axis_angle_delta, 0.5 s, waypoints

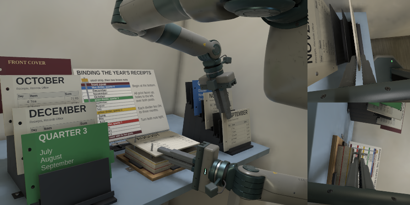R 412 110 67, 93 38 0, 0 0 100, 4. L 462 -222 146, -17 -37 -91, -96 -14 24, 14. Base. Camera -177 580 383, 80 -57 -21, -56 -82 10

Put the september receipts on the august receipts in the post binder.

right position: 0.0 0.0 0.0; rotation: 0.21 0.98 0.00 0.1; gripper: 1.4
left position: 0.1 0.0 0.0; gripper: 0.0
base: 0.0 0.0 0.0
